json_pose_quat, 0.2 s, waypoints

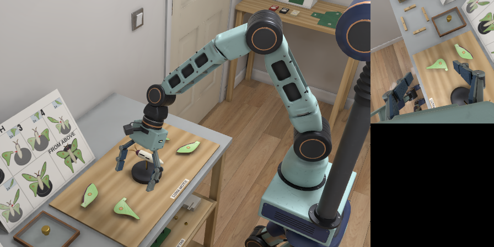R 476 271 966, 8 41 -91, 99 -14 2, 120. Base. Camera -106 1053 1920, 37 -70 -60, -86 -50 5
{"arm": {"position": [0.476, 0.271, 0.966], "rotation": [0.131, -0.737, -0.641, -0.168], "gripper": 0.120}, "base": [0.000, 0.000, 0.000]}

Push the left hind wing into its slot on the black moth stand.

{"arm": {"position": [0.482, 0.287, 0.913], "rotation": [0.129, -0.720, -0.665, -0.150]}}
